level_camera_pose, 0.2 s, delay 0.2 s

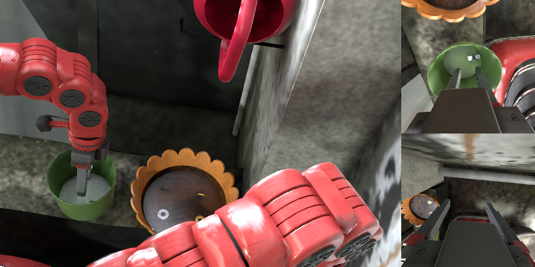R 197 731 249, 0 100 0, -12 0 -99, 80. L -157 941 532, -11 99 -12, -8 -13 -99, 32. Camera 1271, 7 81 58, 100 -9 0
R549683312500600500488500401080 L461735383489599488492487401032

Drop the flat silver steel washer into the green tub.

L472718384491599491492490401032
